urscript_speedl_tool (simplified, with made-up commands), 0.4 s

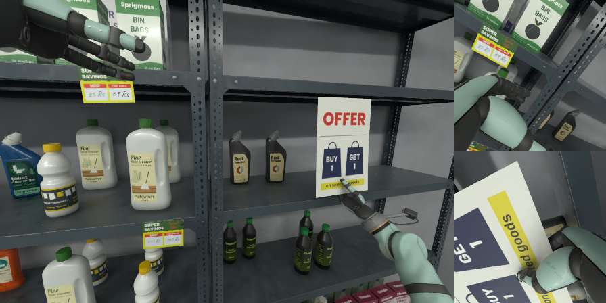R 360 187 517, -43 -88 18, -22 30 93, 0, tips 13 35 103, 18 42 105, 3 43 105. L -117 -73 223, 82 19 54, 55 1 -84, 81, tips 13 10 103, 18 -89 104, 3 -89 105. Camera 269, 0 17 98, 100 0 0

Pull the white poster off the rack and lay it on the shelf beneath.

right: speedl(in_tool([0.194, 0.025, -0.061, -0.62, -0.03, 0.29]), a=5)
right: rq_move(255)
right: set_thumb([0.000, 0.000, 0.000])
right: set_index([0.000, 0.000, 0.000])
right: set_middle([0.000, 0.000, 0.000])
left: speedl(in_tool([0.001, 0.001, 0.002, 0.00, 0.00, 0.00]), a=5)
left: rq_move(0)
left: set_thumb([0.000, 0.000, 0.000])
left: set_index([0.000, 0.000, 0.000])
left: set_middle([0.000, 0.000, 0.000])
